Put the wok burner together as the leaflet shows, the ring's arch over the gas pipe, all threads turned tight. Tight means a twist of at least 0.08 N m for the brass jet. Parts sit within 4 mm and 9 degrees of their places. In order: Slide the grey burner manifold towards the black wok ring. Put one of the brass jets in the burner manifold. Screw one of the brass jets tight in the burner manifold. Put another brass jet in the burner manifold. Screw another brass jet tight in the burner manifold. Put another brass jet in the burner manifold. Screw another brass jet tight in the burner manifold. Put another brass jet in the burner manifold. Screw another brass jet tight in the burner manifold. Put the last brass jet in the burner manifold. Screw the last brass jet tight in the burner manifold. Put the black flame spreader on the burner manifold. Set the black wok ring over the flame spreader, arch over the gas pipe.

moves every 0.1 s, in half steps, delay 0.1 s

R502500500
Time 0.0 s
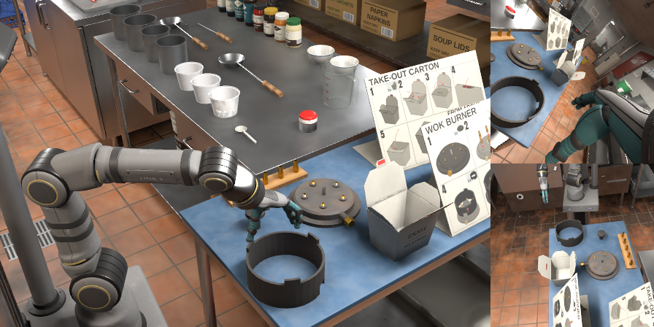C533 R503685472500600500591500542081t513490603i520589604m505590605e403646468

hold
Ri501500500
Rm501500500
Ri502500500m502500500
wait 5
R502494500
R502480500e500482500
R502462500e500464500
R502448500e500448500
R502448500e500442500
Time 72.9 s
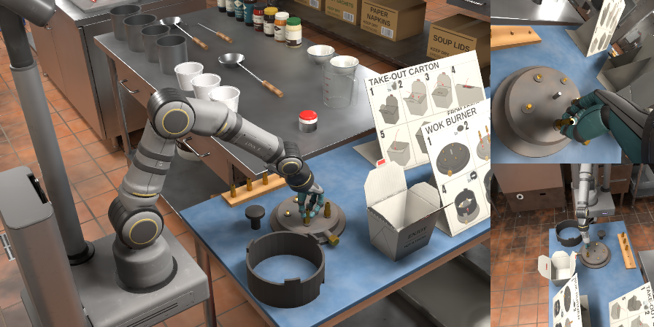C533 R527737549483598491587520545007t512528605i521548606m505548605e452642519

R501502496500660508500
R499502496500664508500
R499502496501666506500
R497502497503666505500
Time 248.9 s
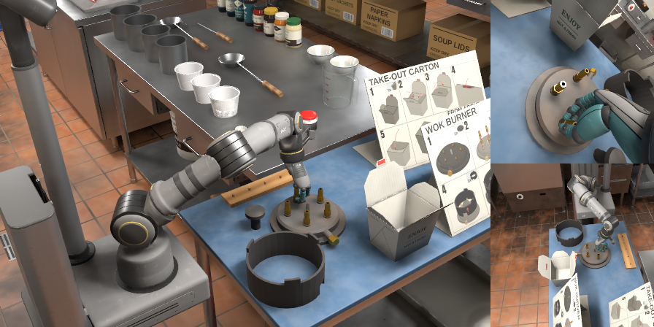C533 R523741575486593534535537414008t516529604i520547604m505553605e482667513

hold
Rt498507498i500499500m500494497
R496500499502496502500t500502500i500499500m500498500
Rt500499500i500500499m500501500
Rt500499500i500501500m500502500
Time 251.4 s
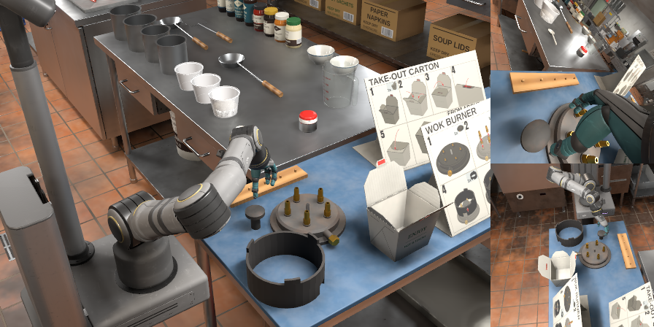C533 R498725562496600492544509589065t512500605i520578606m506578605e470669468

R466548483516402499500e502552471
R477548488511434502500e504528489
R489540494e503512497
R497524497502484502500e502502502
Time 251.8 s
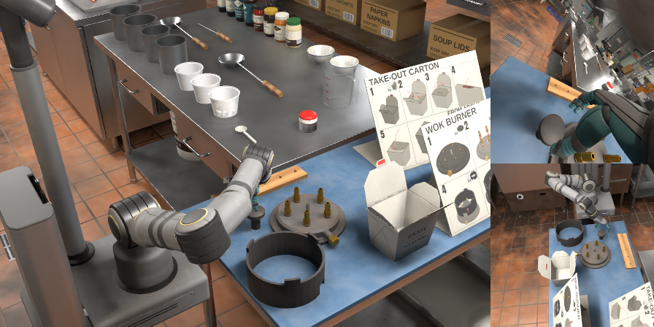C533 R493732560501600499495501600065t512500605i520578606m506578605e470678461

hold
hold
R500502500
hold
hold
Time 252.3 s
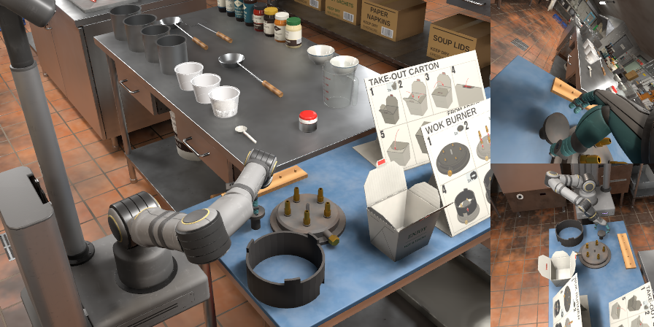C533 R493734559500600500491500600065t512500605i520578606m506578605e470678461

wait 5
R502498502
hold
hold
hold
R502500500
hold
hold
R502512500
R502524500e498490502
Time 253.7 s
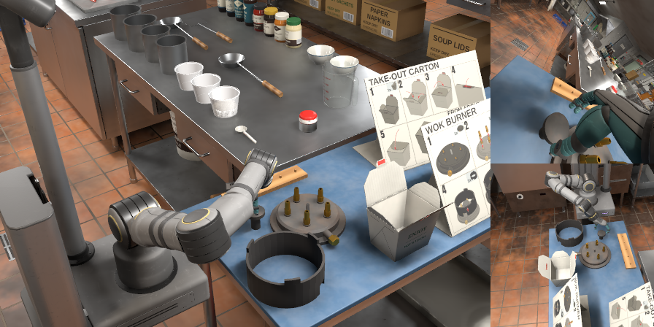C533 R493734559500600500491500600065t512500605i520578606m506578605e470678461

R502536500e499486506
R502540500t500502500i500499500m500497500e499484504
R500536500t500505500i500497500m500495500e503494505
R500528500
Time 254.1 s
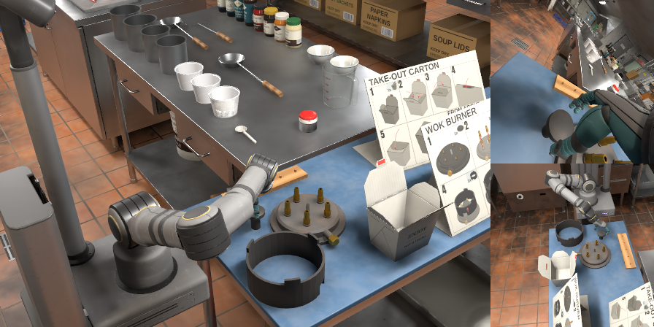C533 R493738559500600500491500600065t512501605i520578606m506578605e470677462

Rt500505500i500497500m500495500
Rt500504500i500497500m500495500
Rt500504500i500497500m500495500
Rt500504500i500497500m500500499
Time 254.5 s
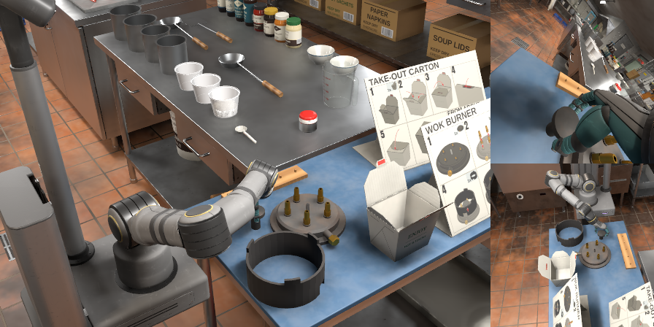C533 R493742559500600500491500600055t513506605i520574606m506572605e471677463

Rt500504500i500496500m500501500
Rt500499500
Rt501500500i500501500m500499500
Rt500505500i499499500m500497500
Rt501510499i499496499m500494499
Rt501513499i499494500m500493499
hold
Rt501513499i500493500m500492499
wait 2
R500488500
R500472500500502500500
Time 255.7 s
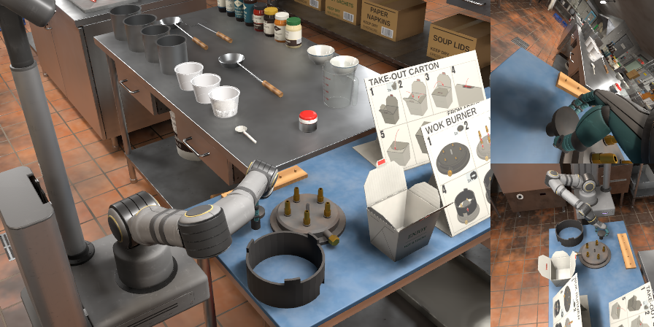C533 R493742559500600500491500600048t513510605i520571606m506571605e471677463

R502438500
R504400501502506500500
R515362501502518500500
R527344502500534500500e462444504
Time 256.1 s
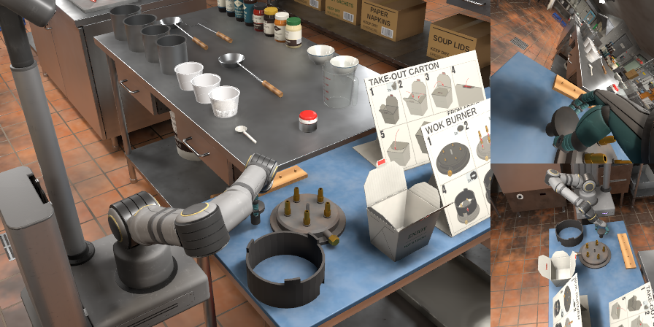C533 R493735559500600499492501600048t513510605i520571606m506570605e469675462

R550364506500564500500
R571400507500590502500
R588442510500612502500
R596472510500624500500
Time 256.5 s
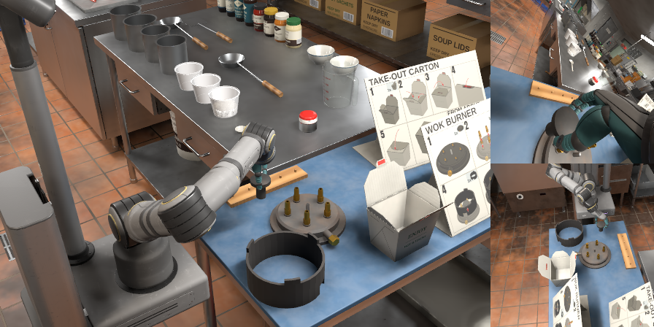C533 R499715560500600499518501598048t513510605i520571606m506570605e462664464

R601490511500630500500e417368646
R601502511500630498500e424388680
R598508510502622498500e450424678
R592510509501614496500e493464641
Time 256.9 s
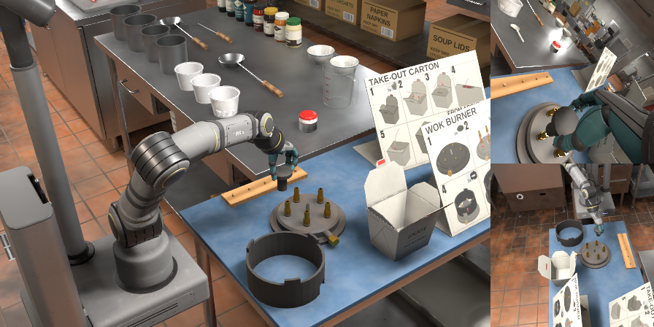C533 R512712561498600499569502573048t513510605i520571606m506570605e450644483

R579522508501596494500e534498591
R560546504501572494500
R539564502499546494500
R520562500
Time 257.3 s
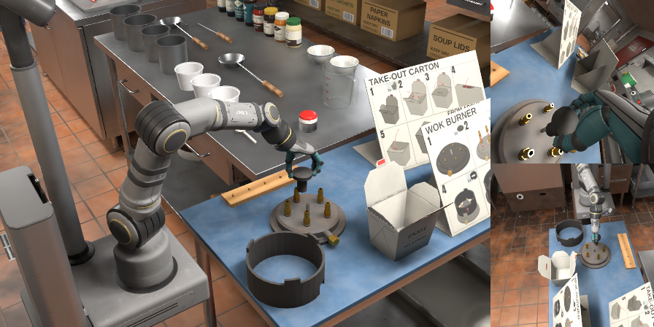C533 R526715563498600500598502519048t513510605i520571606m506570605e452641500

R508542498
R502522498t499513499
hold
hold
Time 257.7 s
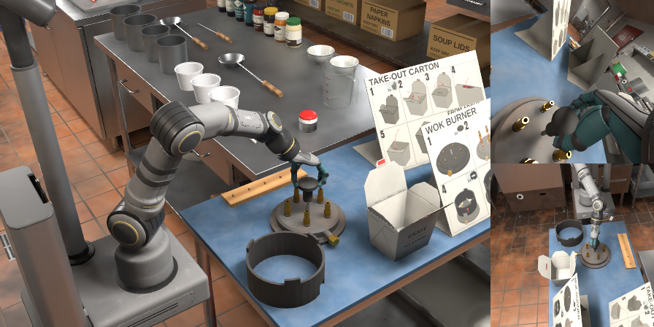C533 R528723563500600500600500509048t513510605i520571606m506570605e458643503

hold
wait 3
Rt501513498
hold
hold
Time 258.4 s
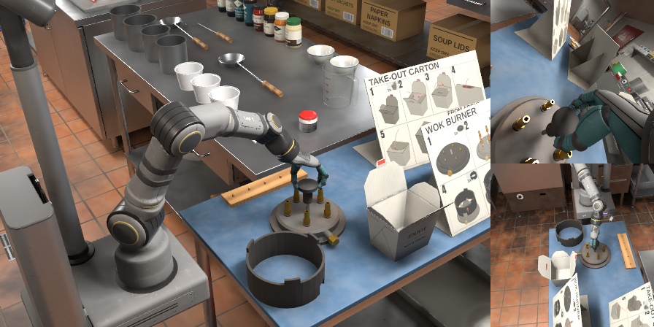C533 R528724563500600499600500509048t512510605i520571606m506570605e458643503

R502502500
R502506500502500500500
R502514500
R502522500
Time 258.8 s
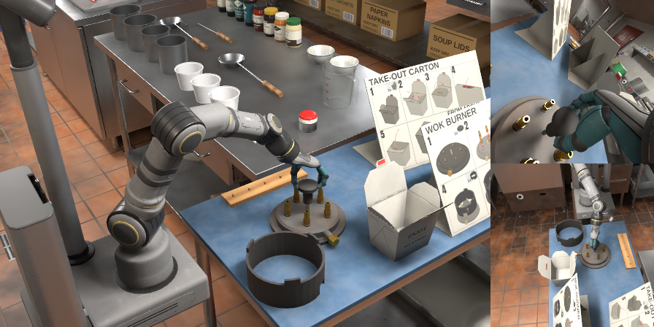C533 R528725563500600500600500509048t512510605i520571606m506570605e458644503

R500528500
R500532500
R500530500
R500528498t502513499m499493499
